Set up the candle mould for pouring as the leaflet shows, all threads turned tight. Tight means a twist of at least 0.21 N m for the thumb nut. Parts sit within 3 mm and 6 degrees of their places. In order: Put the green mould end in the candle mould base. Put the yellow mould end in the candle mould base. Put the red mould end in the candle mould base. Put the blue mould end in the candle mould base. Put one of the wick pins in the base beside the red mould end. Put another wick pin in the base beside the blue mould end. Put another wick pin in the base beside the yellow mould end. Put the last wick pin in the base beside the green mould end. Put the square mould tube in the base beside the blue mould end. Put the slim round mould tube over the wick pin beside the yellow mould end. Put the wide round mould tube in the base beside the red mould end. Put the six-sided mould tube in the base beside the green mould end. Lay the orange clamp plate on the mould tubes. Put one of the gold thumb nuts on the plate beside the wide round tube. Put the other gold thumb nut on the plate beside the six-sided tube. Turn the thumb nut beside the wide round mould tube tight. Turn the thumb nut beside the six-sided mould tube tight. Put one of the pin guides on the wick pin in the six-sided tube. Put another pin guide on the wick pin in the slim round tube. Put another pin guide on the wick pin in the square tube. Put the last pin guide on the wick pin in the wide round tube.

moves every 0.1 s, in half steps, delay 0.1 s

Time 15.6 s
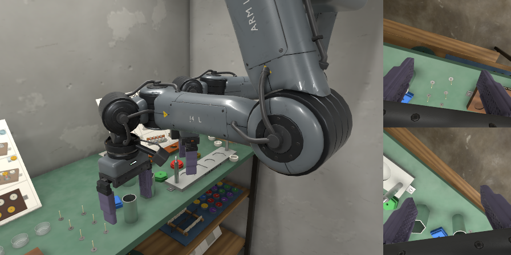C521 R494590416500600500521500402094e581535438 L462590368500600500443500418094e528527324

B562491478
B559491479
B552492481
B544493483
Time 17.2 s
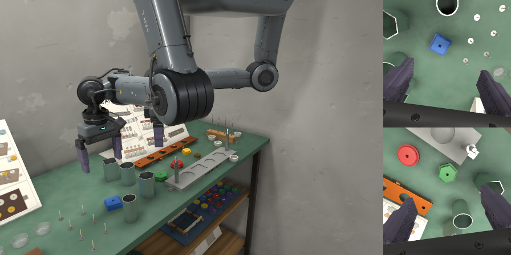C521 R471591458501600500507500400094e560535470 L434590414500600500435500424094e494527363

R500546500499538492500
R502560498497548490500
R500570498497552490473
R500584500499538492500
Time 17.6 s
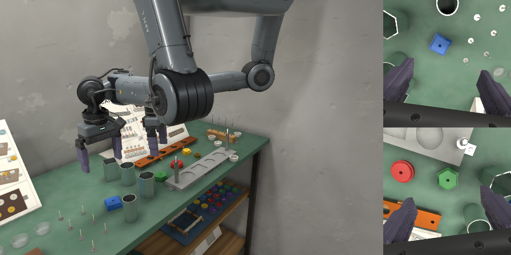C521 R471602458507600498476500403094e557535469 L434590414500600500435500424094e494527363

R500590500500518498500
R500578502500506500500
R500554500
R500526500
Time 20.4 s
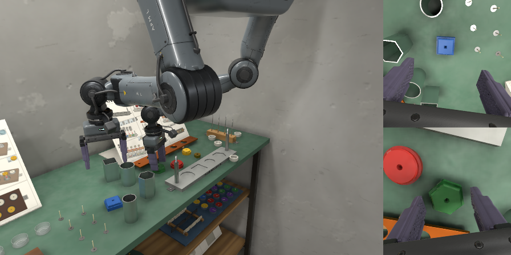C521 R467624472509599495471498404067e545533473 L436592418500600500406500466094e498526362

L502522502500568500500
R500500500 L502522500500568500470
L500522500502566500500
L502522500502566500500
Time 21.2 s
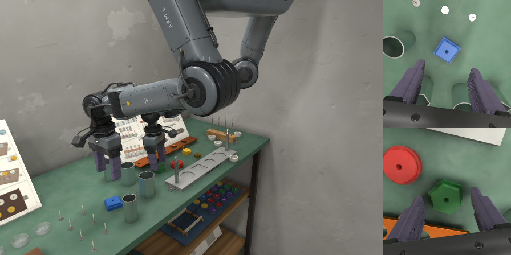C521 R467624472509599495471498404067e545533473 L436602418500600500424500565064e507524369

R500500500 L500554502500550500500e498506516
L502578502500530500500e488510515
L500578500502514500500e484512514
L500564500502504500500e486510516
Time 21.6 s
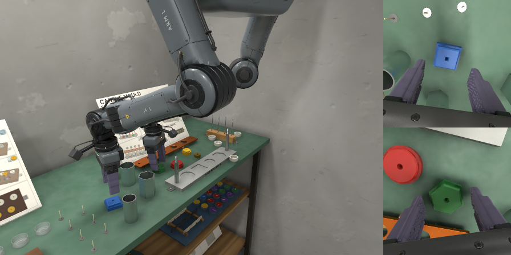C521 R467624472509599495472498404067e545533473 L437615419500600500449500586064e506525371

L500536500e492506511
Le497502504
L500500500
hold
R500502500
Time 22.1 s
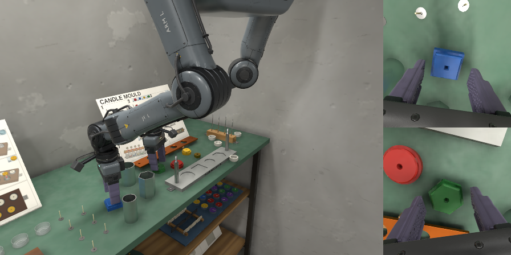C521 R467624472509599495472498404067e545533473 L437622419500600500449500586064e504527373

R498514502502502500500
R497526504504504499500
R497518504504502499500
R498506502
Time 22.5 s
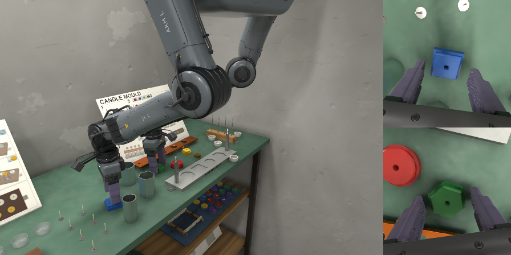C521 R467628473510599497471500404067e543532473 L437622419500600500449500586064e504527373

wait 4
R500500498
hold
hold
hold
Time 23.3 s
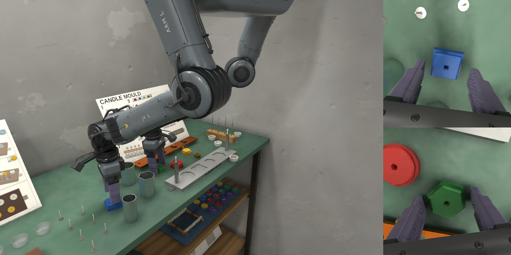C521 R467628473510599497471500404067e542532474 L437622419500600500449500586064e504527373

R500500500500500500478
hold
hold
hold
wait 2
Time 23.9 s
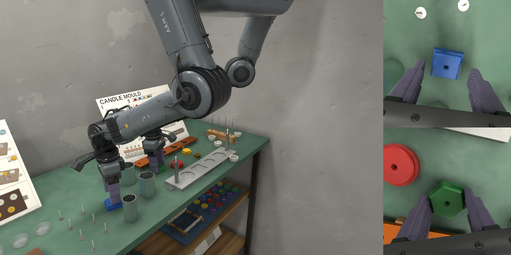C521 R467628473510599497471500404050e542532474 L437622419500600500449500586064e504527373

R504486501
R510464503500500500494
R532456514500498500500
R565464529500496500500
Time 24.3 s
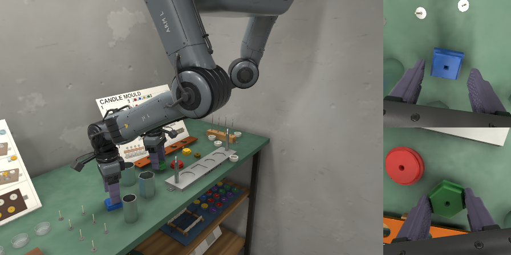C521 R468623473509600497471500404050e545533473 L436622419500600500449500586064e504527373

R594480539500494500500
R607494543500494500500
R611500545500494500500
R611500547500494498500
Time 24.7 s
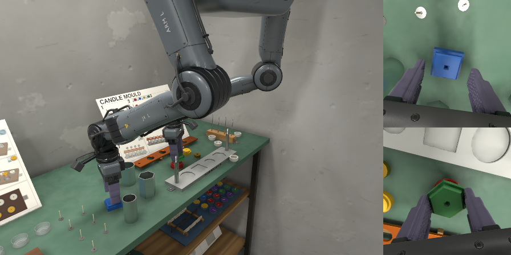C521 R489619481509600498475500403050e566535473 L437622419500600500449500586064e504527373

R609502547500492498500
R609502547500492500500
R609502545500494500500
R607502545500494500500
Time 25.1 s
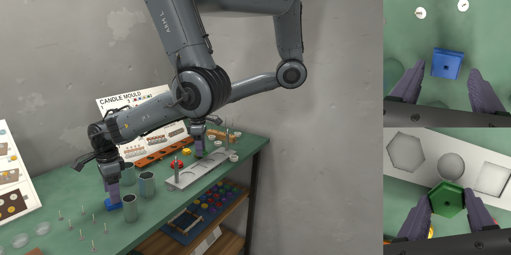C521 R513619492509600498480500402050e586533471 L437622419500600500449500586064e504527373

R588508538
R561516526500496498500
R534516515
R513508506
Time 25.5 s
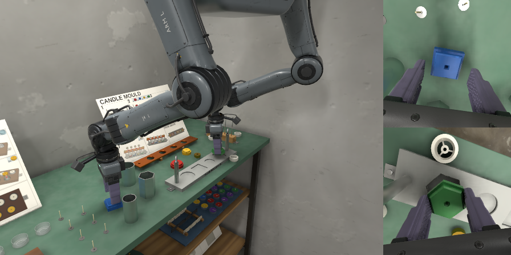C521 R530622499510599498484500401050e598529468 L437622419500600500449500586064e504527373

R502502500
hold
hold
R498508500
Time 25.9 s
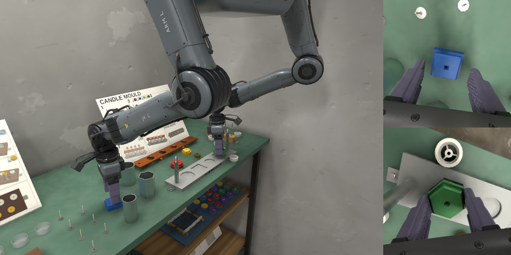C521 R531622499510599498484500401050e599528469 L437622419500600500449500586064e504527373

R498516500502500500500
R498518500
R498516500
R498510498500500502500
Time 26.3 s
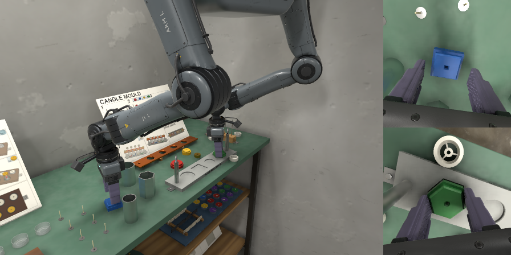C521 R531626499510599499484501401050e599528471 L437622419500600500449500586064e504527373

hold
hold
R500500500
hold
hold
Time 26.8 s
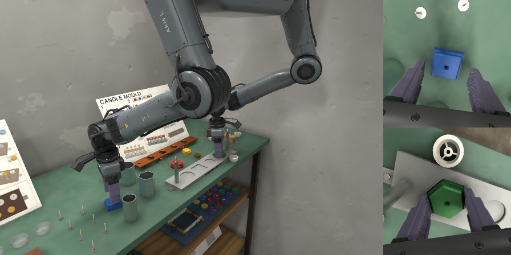C521 R531626499510600499484501401050e599528471 L437622419500600500449500586064e504527373

hold
R500500500500500500510
R500500500500500500509
hold
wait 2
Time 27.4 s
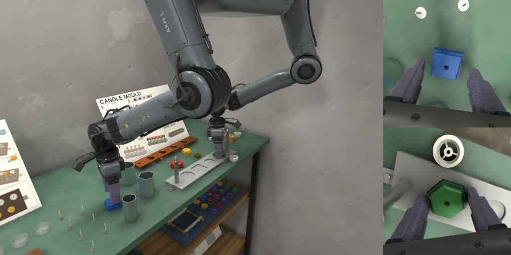C521 R531626499510600499484501401059e599528471 L437622419500600500449500586064e504527373

R500488498
R498474498
R479476505500504500500
R452484516500508502500
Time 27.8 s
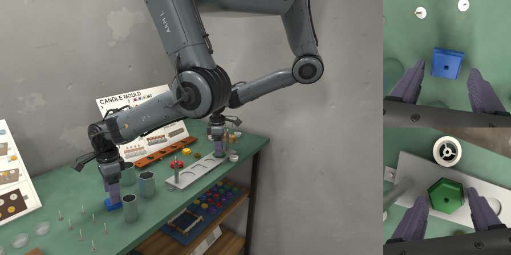C521 R530623499509600499483501401059e600528470 L437622419500600500449500586064e504527373

R422492524501516506500
R401496529501522508500
R391498534503524508500
R391500534503524508500
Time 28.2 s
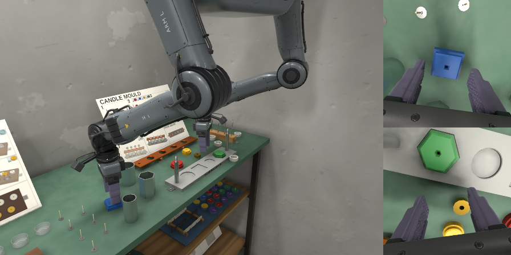C521 R512621505505600499470500404059e588532470 L437622419500600500449500586064e504527373

R414502527503518508500
R439504520501512506500
R468506510
hold
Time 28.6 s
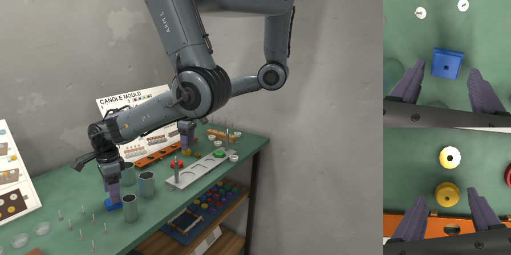C521 R496622510500600500459500409059e573535475 L437622419500600500449500586064e504527373

R500500500502500500500
hold
hold
hold
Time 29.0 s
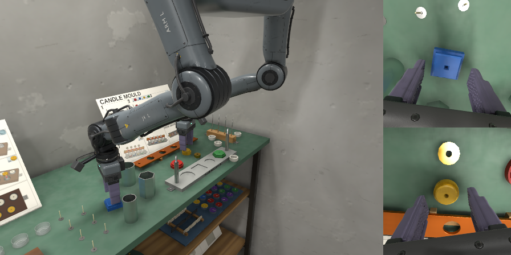C521 R494622510500600501459500409059e572535476 L437622419500600500449500586064e504527373

hold
R500516500
R500530502498500500500
R502530502
R500524502
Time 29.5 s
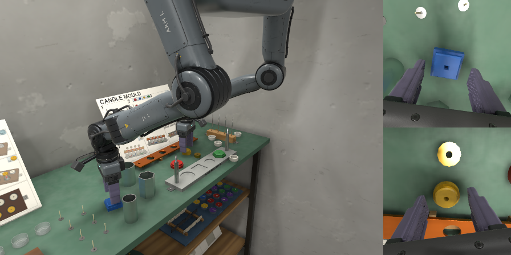C521 R494625510500600500459500409059e570535477 L437622419500600500449500586064e504527373

R500514500
R500504500
hold
hold
R500500500500500500477
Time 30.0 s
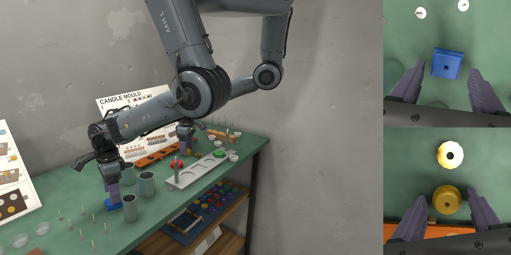C521 R494629511500600500459500409059e569535478 L437622419500600500449500586064e504527373

hold
hold
hold
hold
hold
